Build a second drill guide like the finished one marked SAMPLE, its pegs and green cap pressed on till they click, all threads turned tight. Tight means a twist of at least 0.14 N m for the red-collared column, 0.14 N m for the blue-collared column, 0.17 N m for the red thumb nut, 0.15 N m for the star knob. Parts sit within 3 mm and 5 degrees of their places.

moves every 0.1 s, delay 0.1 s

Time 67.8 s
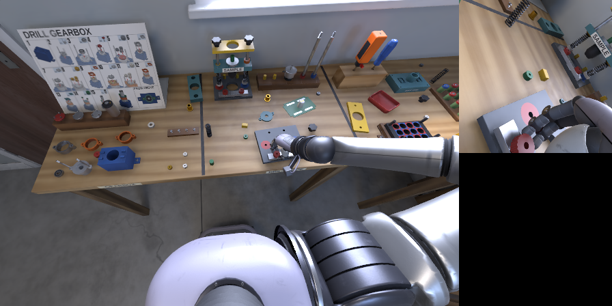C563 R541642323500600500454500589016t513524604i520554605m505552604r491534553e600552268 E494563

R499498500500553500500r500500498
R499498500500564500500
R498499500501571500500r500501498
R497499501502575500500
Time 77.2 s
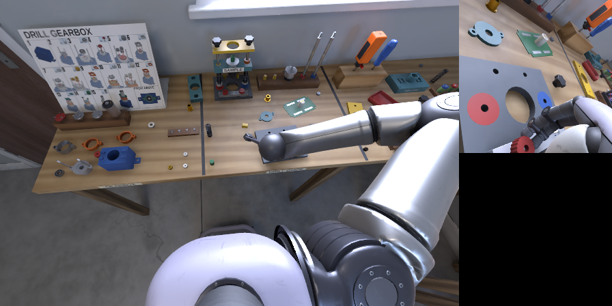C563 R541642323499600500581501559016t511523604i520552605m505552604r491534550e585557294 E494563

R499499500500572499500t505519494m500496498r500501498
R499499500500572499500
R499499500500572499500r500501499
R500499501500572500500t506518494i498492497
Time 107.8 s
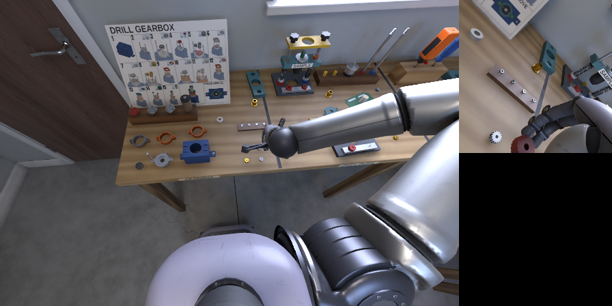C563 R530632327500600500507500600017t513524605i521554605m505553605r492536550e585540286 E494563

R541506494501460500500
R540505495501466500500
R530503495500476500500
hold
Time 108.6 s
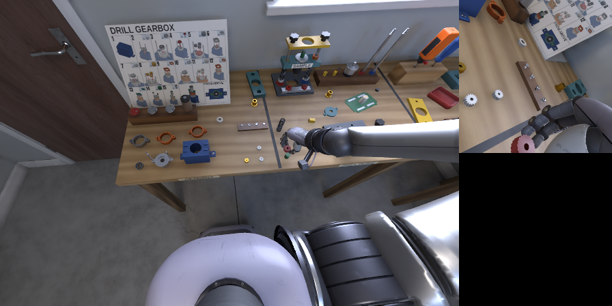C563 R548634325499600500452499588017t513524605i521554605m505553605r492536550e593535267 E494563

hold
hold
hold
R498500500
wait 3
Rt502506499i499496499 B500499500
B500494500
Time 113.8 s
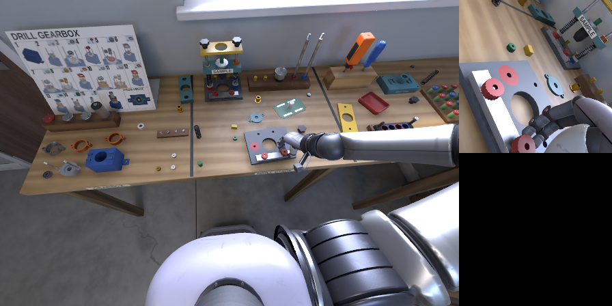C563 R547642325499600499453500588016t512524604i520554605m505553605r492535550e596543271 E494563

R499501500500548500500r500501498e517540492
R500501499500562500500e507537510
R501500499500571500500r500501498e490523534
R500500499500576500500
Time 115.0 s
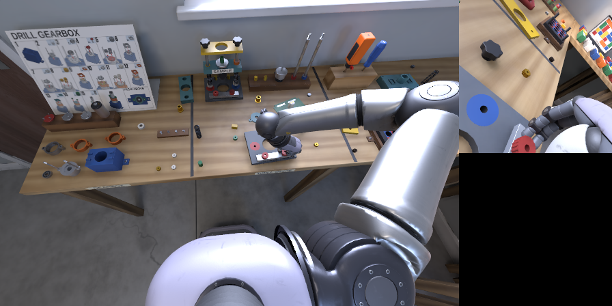C563 R548642325499600502599501484016t511523604i519552604m505551604r492536547e579555298 E494563

R498500501500580500500
R499500501500580500500
R499500501499580500500
R499500501499580500500
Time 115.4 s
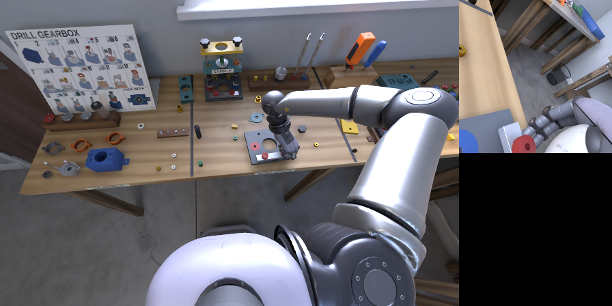C563 R547642325501600502553501415016t511525604i519553605m505552605r492536547e578560300 E494563

R500500501499580500500
R500500501500580500500
R500500500500580500500t506513497m500495499
R500500500499580500500
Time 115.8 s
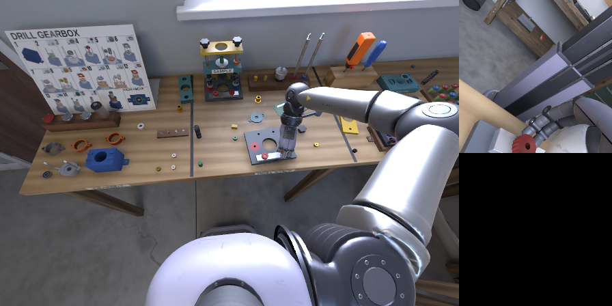C563 R547642325502600501470501405016t512525604i520554605m505553605r492536547e585563295 E494563

R501500500499580500500
R501500500499580501500
R501500499499580501500
R501500499500579501500
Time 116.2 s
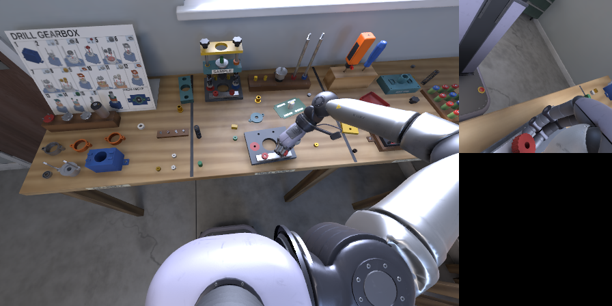C563 R547642325502600499408502461015t513525604i520555605m506552605r492536547e596565281 E494563

R500500499500571501500
R499499499500560502500t503511497i499491498m499494498
R498499499500541502500
R498499499501523502500
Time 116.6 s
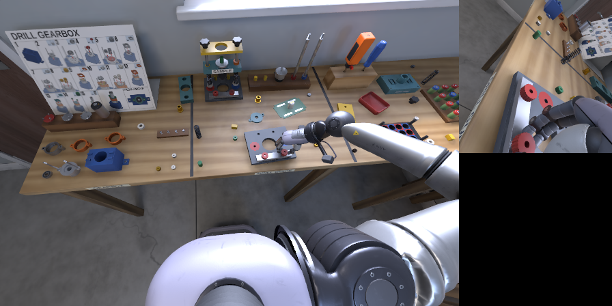C563 R548642325501600498406502534015t514526604i520555605m505553605r492536547e604569263 E494563

hold
hold
hold
hold
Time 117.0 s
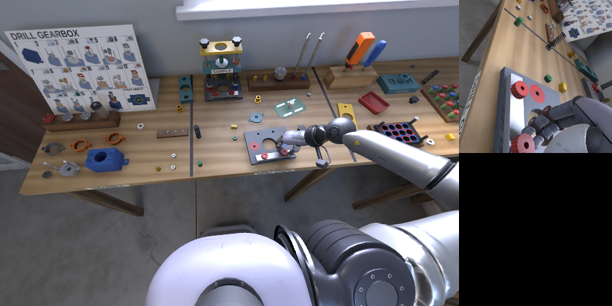C563 R547642325499600499412500547015t514525605i520554605m505552605r492536547e605572258 E494563

Rt502510497i499493498m500497498
Rt501504499i500498499m500499499
Rt500499500i500501500m500501500
Rt500498500i500502500m500502500
Rt500497500i500503500m500503500
Rt501496500i500504500m500504500
Rt500493500i500507500m500509500r500498503
Ri500505500r500499504
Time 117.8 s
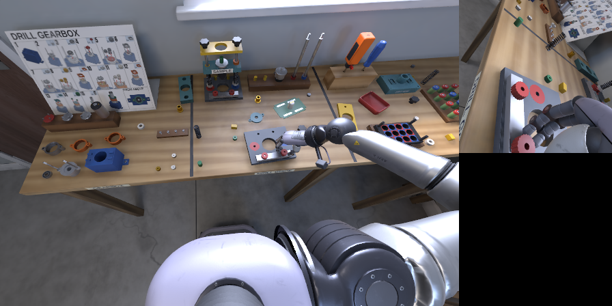C563 R547642325499600499412500547022t513521605i520558605m505555605r492536547e605572258 E494563

Rt499496500r500499504
Rm501502500r500499505
R499500500500499500500r500499504
R499499499500487500500r500499504
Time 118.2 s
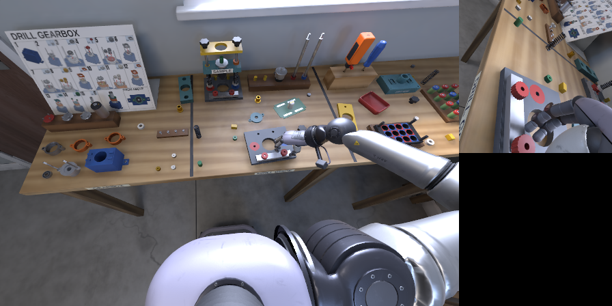C563 R547642325499600499412500547034t513516605i520563605m505563605r492535551e605572258 E494563

R499499499501472499500
R499499499502453499500e491488535
R499499500501438500500
R498499501501428501500e477487557
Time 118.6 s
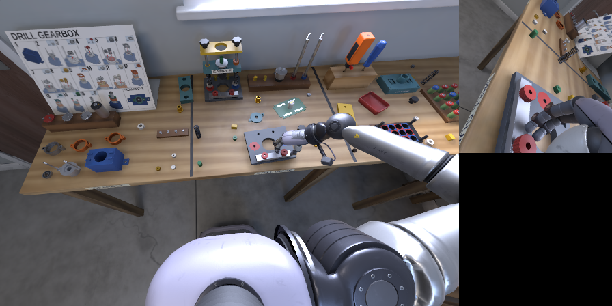C563 R548642325501600499403501524035t513515605i520563605m506563605r492534555e604569263 E494563

R497498501500423501500
R496498500500421501500
R497498500500421501500
R498499500499421501500
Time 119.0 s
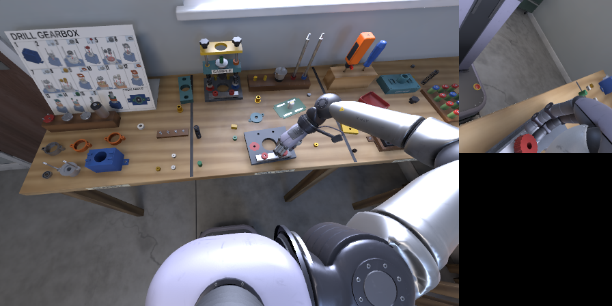C563 R548642325501600500415501447035t513515605i520563605m506563605r492534555e596565281 E494563

R499499500499421501500
R499499499499421500500
R499499499500422500500
R499499499500422499500
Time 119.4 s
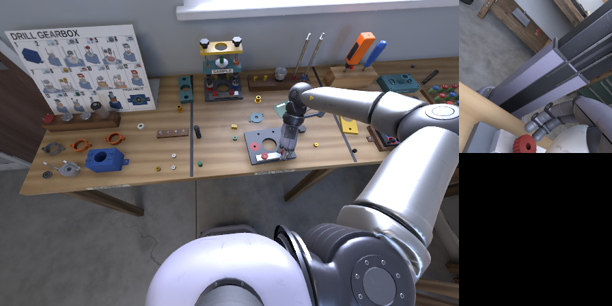C563 R547642325500600500486500401035t513515605i520563605m506563605r492534555e584563295 E494563

R499499500500422499500
R499498500500422499500e490489506
R499498500500421500500
R499499499500422500500
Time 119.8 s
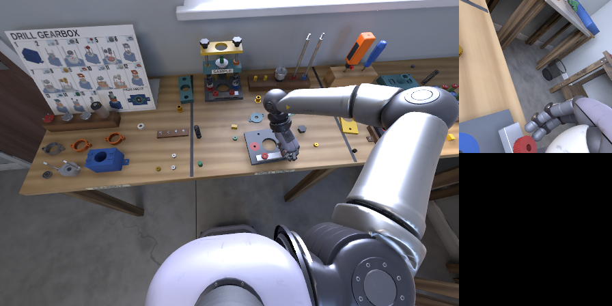C563 R547642325500600500566500425035t513515605i520563605m506563605r492534555e577560300 E494563

R499499499500422500500
R499499499500422499500
R498499499500421499500
R498499499500421499500e531491469
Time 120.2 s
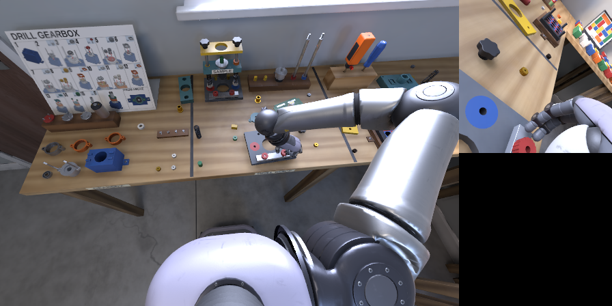C563 R548642325499600500600501501035t513515605i520563605m506563605r492534555e579556298 E494563

R498498499500421500500
R498498499500422500500
R498498499501422500500
R497499499501423500500
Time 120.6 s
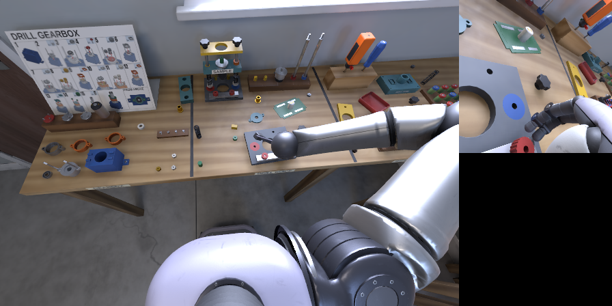C563 R548642325499600499564501577035t513515605i520563605m506563605r492534555e590553286 E494563

R496499499501425500500
R496500499502431500500
R497499499502440500500
R499499499501457500500
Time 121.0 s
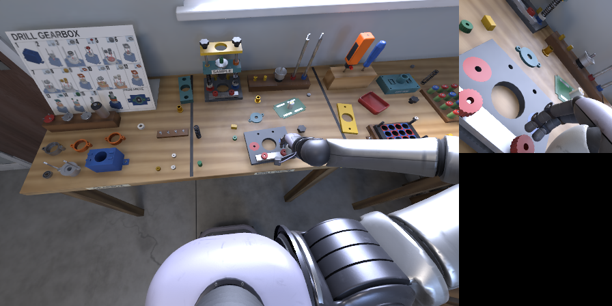C563 R547642325500600499488501599035t513515605i520563605m506563605r492534555e600552269 E494563

hold
hold
hold
R499499500500499500500
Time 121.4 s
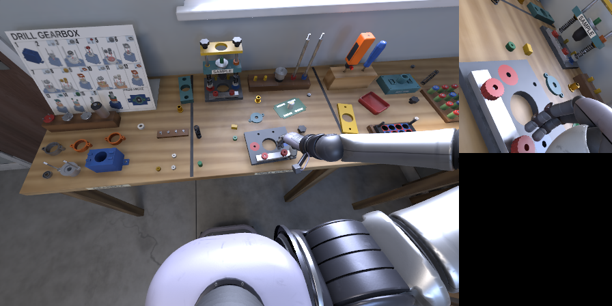C563 R547642325500600500453500588035t513515605i520563605m506563605r492534555e597544269 E494563

hold
hold
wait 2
Rt500506500i500494500m500495500
Ri500490500m500490500
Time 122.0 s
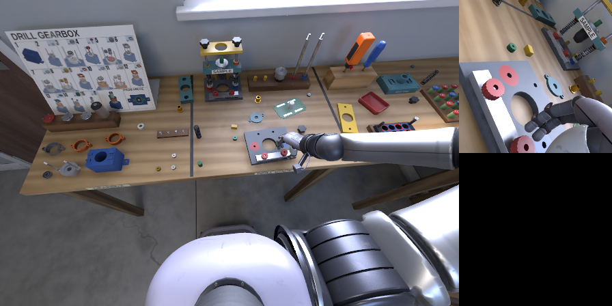C563 R547642325500600500452500588034t513516605i520562605m506563605r492534555e597544270 E494563

Rt500506500i500495500m500493500
Rt500505500i500494500m500495500
Rt500505500i500497500m500497500
Rt500502500i500498500m500499500
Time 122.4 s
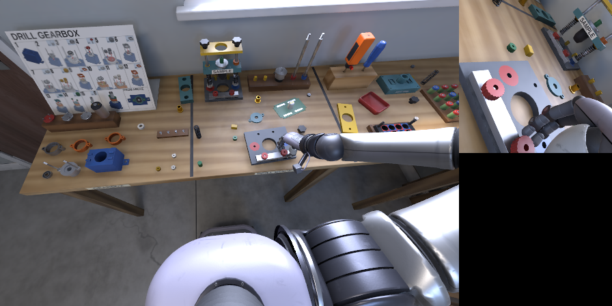C563 R547642325500600500452500588020t513522605i520555606m506555605r492534555e597544270 E494563

Rt500506498i499497499m500497499r500500499
Rt501511497i499495498m499495498r500500497
R499500499500504500500t501512496i499494498m499494497
R499500500500517500500t501513496i499492498m499493497
R499500500500533500500m500493498r500500498
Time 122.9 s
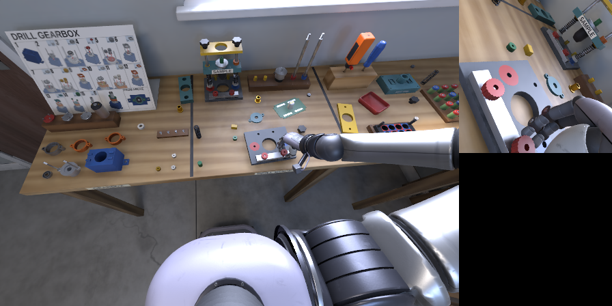C563 R547642325500600500454500589016t513524604i520554605m505553605r492534553e597544269 E494563

R499500500500550500500r500500498
R500499500500562499500m500495498r500500498e500529520
R501499500500570499500
R500499500500575499500t503513497r500500498
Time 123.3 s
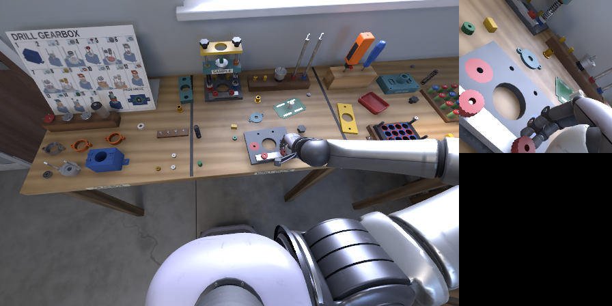C563 R547642325500600499505501600016t512524604i521553605m505552605r492534550e600554270 E494563

R499500500501577500500
R499500500501578500500
R498500500501578499500i498494498m500497499r500501498
R498500500500579499500
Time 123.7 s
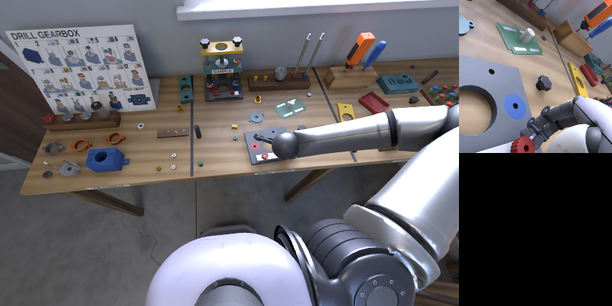C563 R548642325499600499578501563016t512523605i520552605m505551604r492534549e589553288 E494563

R498499500500579499500
R498499499500579499500
R498499500500579499500t504514496m500496499r500501499
R499500500500579499500
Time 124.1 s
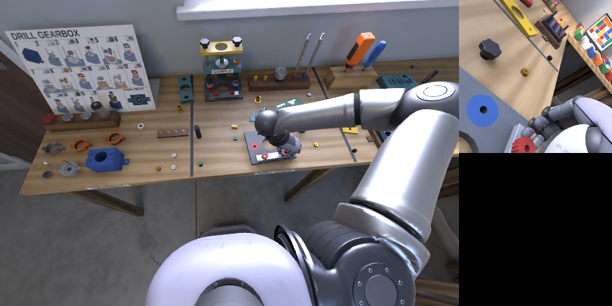C563 R548642325500600500598500482016t511524604i520553605m505552605r492535547e579556299 E494563

R499500500500579500500e504517500
R499500500500579500500
R500500500500579500500
R500500500500579500500
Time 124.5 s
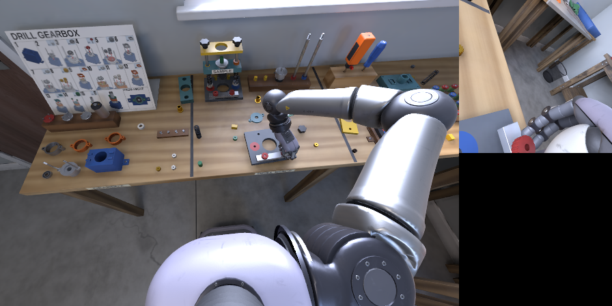C563 R547642325500600500550500413016t512524604i520553605m505552605r492536546e578561300 E494563

R500500500500579500500
R500500500500579500500
R500500500500579500500
R500500500500579500500
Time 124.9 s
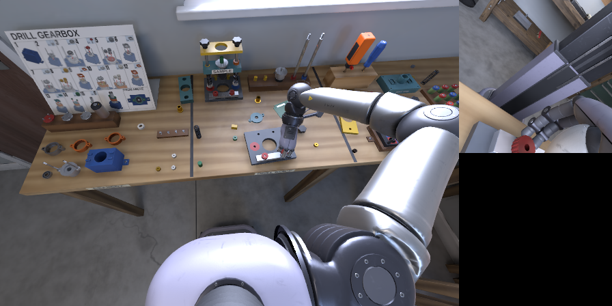C563 R547642324500600500467500406016t512524604i520553605m505552605r492536546e585564294 E494563

R500500500500579500500
R500500500500579500500
R500500500501580500500
R500500500501578500500
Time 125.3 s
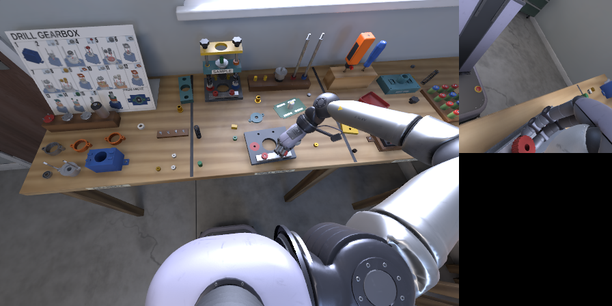C563 R547642325501600499407501464016t512524604i520553605m505552605r492536546e597566280 E494563

R500500500501570501500t504512497i499491498
R499500500501558502500
R499499500501538502500
R498499500501521501500t503511497i498491497m501494498
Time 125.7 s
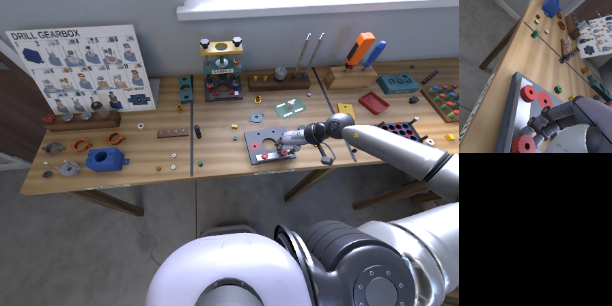C563 R548642325501600499407501536015t513525604i521554606m505553605r492536546e604570262 E494563

hold
R499500500
hold
hold
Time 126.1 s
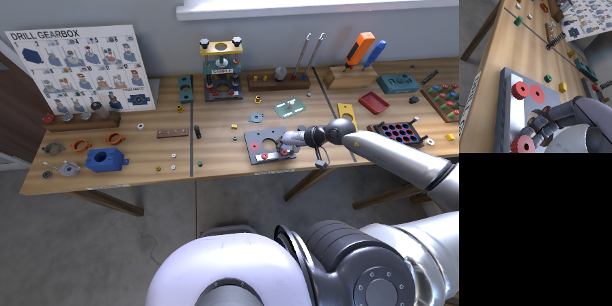C563 R547642325500600499412500547016t513524604i521553606m506553605r492536546e605572258 E494563

Rt502509498i498493498m500496499
Rt501503499i499498499m500499499
Rt500499500i500501500m500501500
Rt500498500i500502500m500502500
Rt500497500i500503500m500503500
Rt500496500i500504500m500504500
Rt500493500i500508500m500509500r500499504
Rt500495500i500506500m500507500r500498506
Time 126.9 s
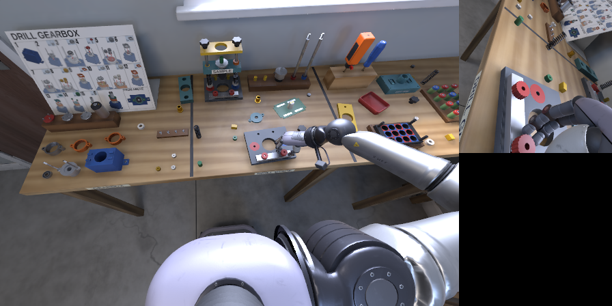C563 R547642325500600500412500547025t512520605i521558606m506557605r492536547e605572258 E494563

Rr500498507
Ri499501500
R499499500500497500500r500500503
R499499500500485500500
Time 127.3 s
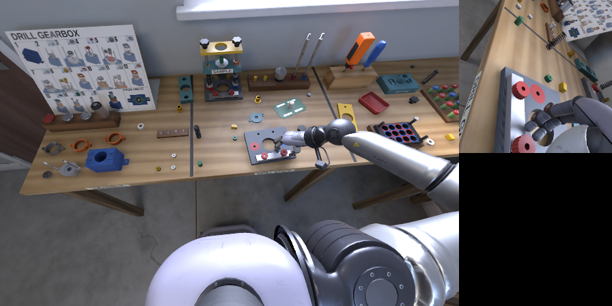C563 R547642325500600500412500547034t512516604i520563606m506563605r492533554e605572258 E494563

R499500500500470500500i500499500
R499500500500451499500r500500501
R499500500500437500500e483486551
R498499501500427501500
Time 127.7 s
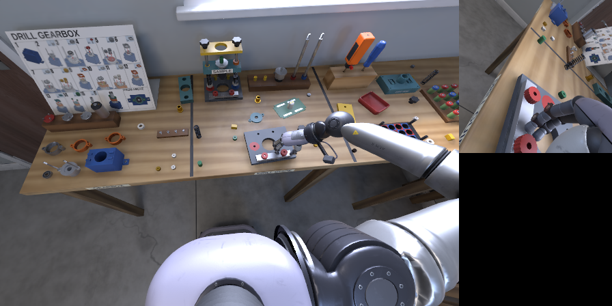C563 R548642325501600499401501514034t512516604i520562606m506563605r492534555e604569264 E494563

R497498500500423502500
R497498500500422502500
R497498500500421501500
R498499500500421501500
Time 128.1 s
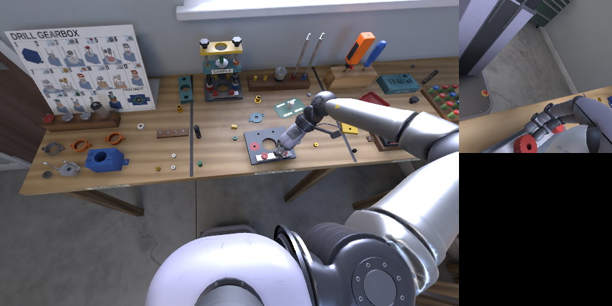C563 R547642325501600500423501436034t512516604i520562606m506563605r492534555e595565282 E494563

R498499500499421500500
R499499500499422500500e467497532
R499499499500422500500
R499499499500422500500
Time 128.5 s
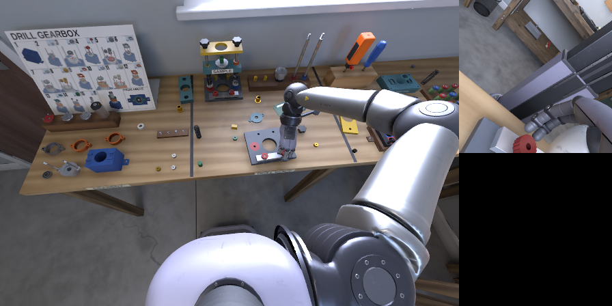C563 R547642325500600500498500400034t512516604i520562606m506563605r492534555e584563295 E494563

R500499499500421500500
R499498500500421499500
R499498500500422499500
R499498500500422499500
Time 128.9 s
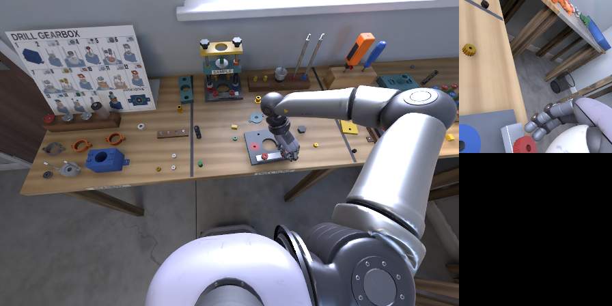C563 R547643325500600500575500434034t512516604i520562606m506563605r492534555e578561300 E494563

R499499499500422500500
R499499499500422500500e517488483
R499499499500422500500
R498499499500421499500
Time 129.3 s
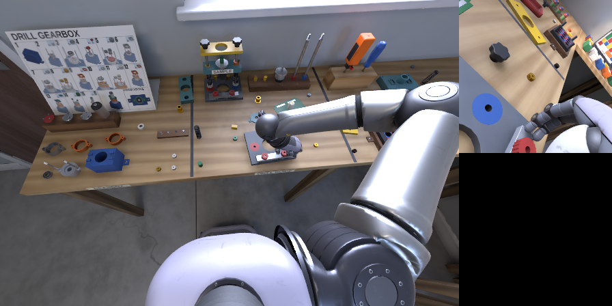C563 R548642325499600500599501514034t512516604i520562606m506563605r492534555e579556298 E494563

R498499499500421499500
R497499499500421500500
R497498499500422500500e548507433
R497498498501423500500e542507431
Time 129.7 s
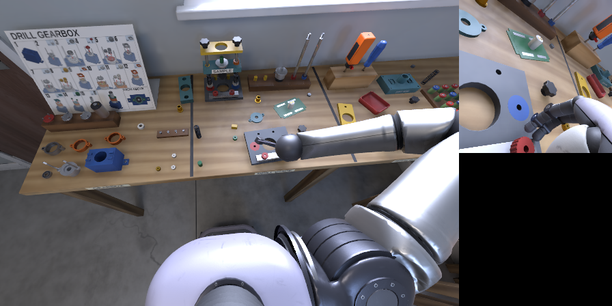C563 R548642325499600499554501584034t512516604i520562606m506563605r492534555e590553286 E494563

R496499498502425500500
R496500499502432500500
R497500500501442500500
R499499500500460500500
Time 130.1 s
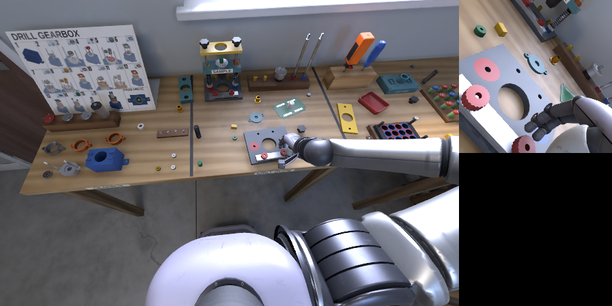C563 R547642325500600500478500597034t512516604i520562606m506563605r492534555e599552269 E494563

R500498499500477500500
hold
hold
hold
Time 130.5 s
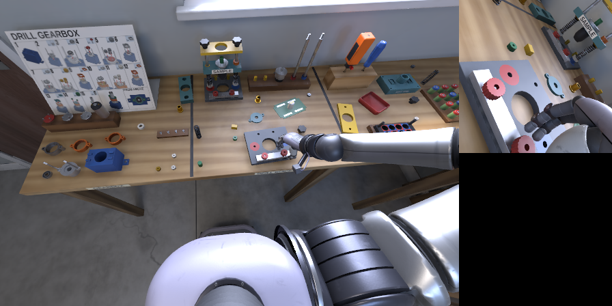C563 R547642325500600500452500588034t512516604i520562606m506563605r492534555e597544270 E494563

R499500500
Rt500503500i500496500m500498500
Rt500510500i500493500m500489500
Rt500505500m500490500
Rt500505500i500493500m500495500
Rt500504500
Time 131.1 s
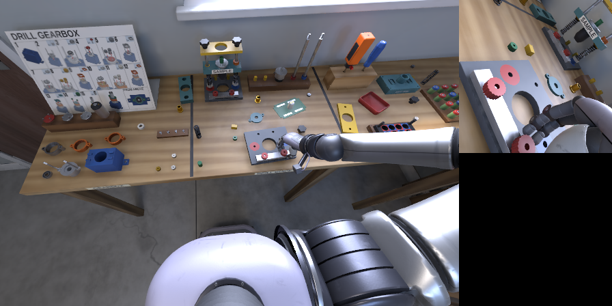C563 R547642325500600500452500588021t512522605i520557606m506555605r492534555e597544270 E494563

Rt501504499i500497499m500498499
Rt501507498i499496498m499495498r500500498
Rt501508497
R499499500500501500500t501509497i499494498m500494498r500500497
R499499500500512500500t501508498
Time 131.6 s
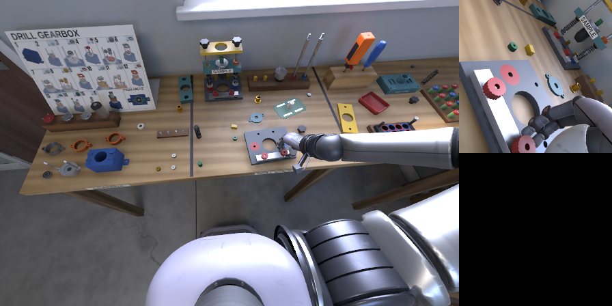C563 R547642325500600500452500588017t513524604i520554605m505554605r492534554e597544270 E494563

R499499501500526500500i499495499r500500498e511523492
R498499501500544500500t500508498r500500498
R499499500500559500500r500500498e505533512
R500499500500569500500t501511497r500500498
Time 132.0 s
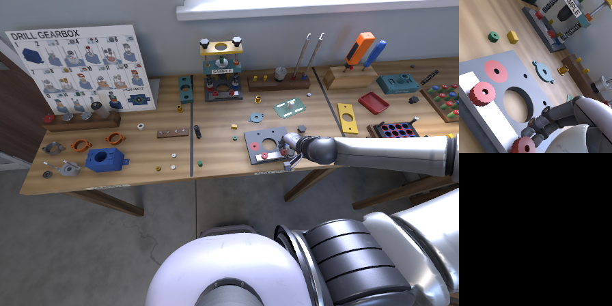C563 R547642325500600500480500598017t511523604i520552605m506553605r492534551e599550269 E494563

R500499500500575500500t503512497r500500498
R499499500501577499500t502513496i499495498m499494498r500500498
R499499500501578499500r500501498
R498499500501579499500
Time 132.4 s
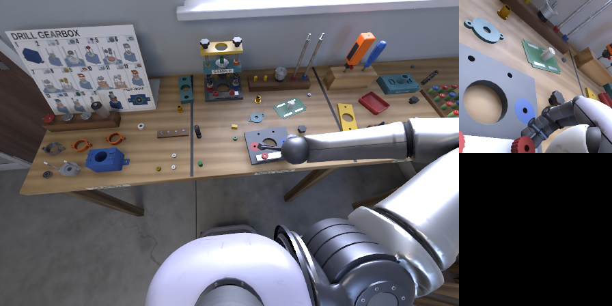C563 R548642325499600499557501582017t512523604i520552605m505553605r492534549e594554282 E494563

R498499500501579499500t502513497
R498499500500579499500r500501499
R498499500500579499500
R498499500500579499500
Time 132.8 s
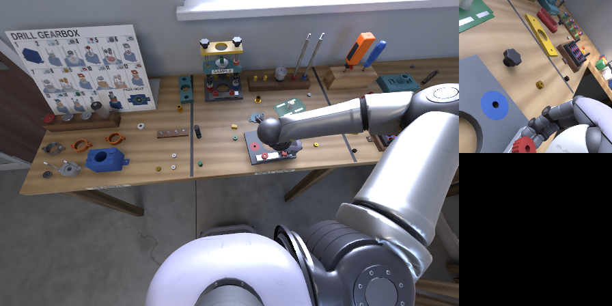C563 R548642325499600500600501510016t511523604i520552605m505553605r492535547e581555297 E494563

R498499500500579499500
R499499501500579500500e500517503
R499499501500579500500
R499499501500579500500
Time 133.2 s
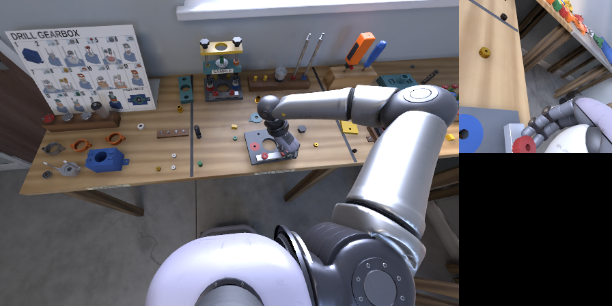C563 R547642325500600500572500431016t511524604i520553605m505554605r492535547e577560301 E494563

R499499501500579500500
R499499501500579500500
R499499501500579500500
R499499500500579500500t502511497r499501500
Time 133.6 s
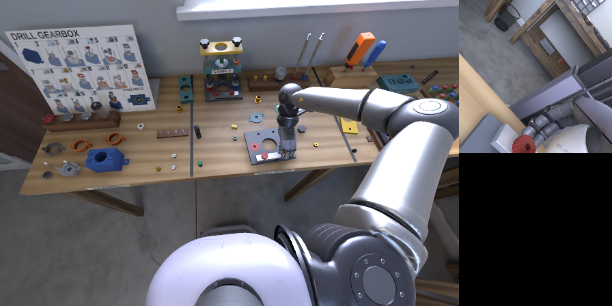C563 R547642325500600500494500400016t512525604i520554605m505554605r492535547e582564297 E494563

R500500500500579500500
R500500500500578500500i499493499
R500500500499579500500t501510498
R499500500499579500500t502511497i499493498
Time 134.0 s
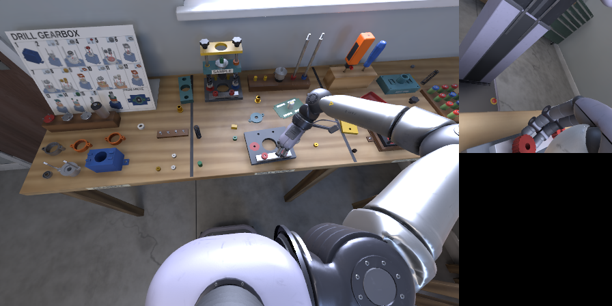C563 R547642325501600501420501440016t512525604i520554605m505553605r491536547e593565285 E494563

R499500500500578501500
R499500500500571501500
R499499500501562501500i498493498
R498499500501544501500
